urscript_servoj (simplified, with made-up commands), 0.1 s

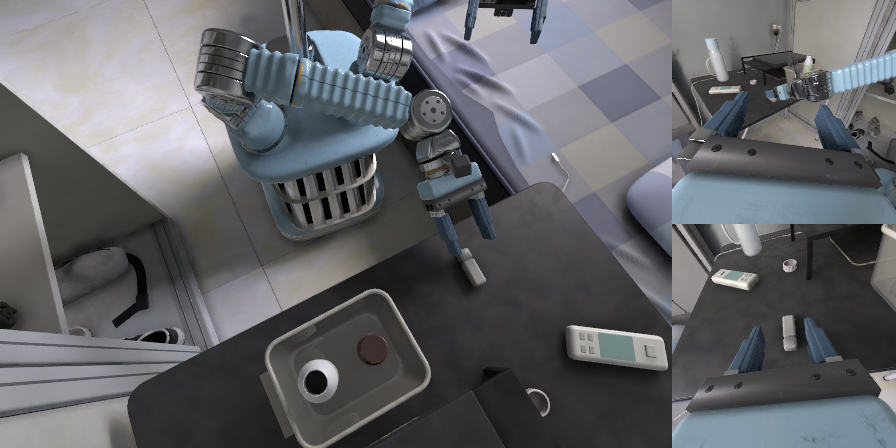R joints -29 36 25 90 83 -56 91, 614 117 57, 90 8 -42, 9 -100 0, 56. L joints -17 -49 -20 127 36 40 100, 326 274 191, 81 -58 -7, -58 -80 -17, 94. Torso joints 241. Camera 718 -156 654, -33 11 -94, 34 94 -2
right: servoj([-0.4975, 0.6351, 0.4446, 1.5680, 1.4403, -0.9693, 1.5846])
right: rq_move(102)
left: servoj([-0.2960, -0.8557, -0.3512, 2.2156, 0.6350, 0.7020, 1.7464])
left: rq_move(0)
set_torso([0.241])

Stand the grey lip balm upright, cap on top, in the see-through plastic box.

right: servoj([-0.4917, 0.6415, 0.4331, 1.5871, 1.4192, -0.9725, 1.6304])
right: rq_move(97)
